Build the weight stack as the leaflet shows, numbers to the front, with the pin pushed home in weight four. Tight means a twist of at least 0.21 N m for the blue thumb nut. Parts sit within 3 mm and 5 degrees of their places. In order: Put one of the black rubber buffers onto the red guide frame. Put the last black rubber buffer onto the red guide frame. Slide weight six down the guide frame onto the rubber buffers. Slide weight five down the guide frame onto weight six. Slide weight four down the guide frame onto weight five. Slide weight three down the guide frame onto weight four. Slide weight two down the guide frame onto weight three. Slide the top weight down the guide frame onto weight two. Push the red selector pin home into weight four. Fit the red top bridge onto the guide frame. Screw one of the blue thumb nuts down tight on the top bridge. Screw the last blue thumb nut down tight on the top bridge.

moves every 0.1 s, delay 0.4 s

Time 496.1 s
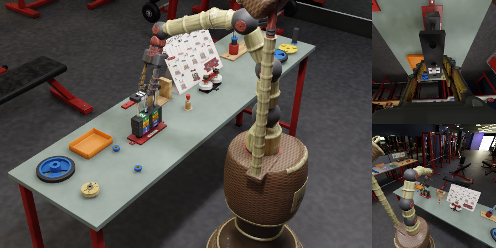C535 R459799761473590466580501440049e567706740

R502528500
R502530500
R502526501
R502520501
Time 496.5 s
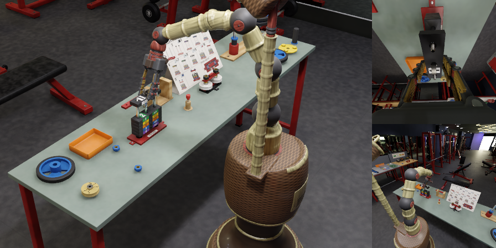C535 R459808761474590466580501440049e565706742

R502512501
R503508501
R502502501
hold
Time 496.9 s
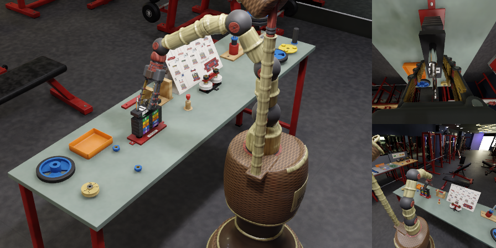C535 R458820761474590466580501440049e561709744

hold
R501499500501500500515
hold
R501499500500500499500
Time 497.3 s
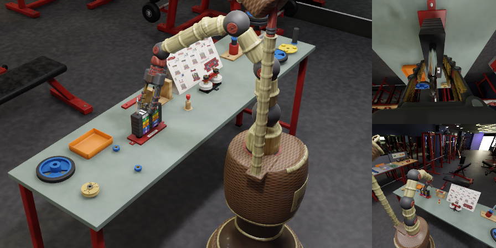C535 R459824761473590466580501440049e559710744

hold
hold
hold
hold
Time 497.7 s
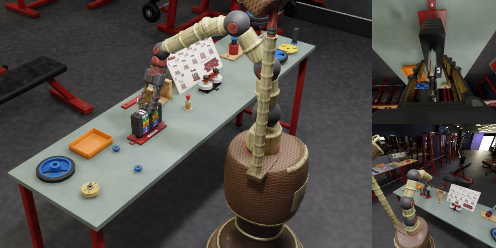C535 R459824761474590466580501440049e559710744

hold
R502497501
R505486505
R507472508500501501493
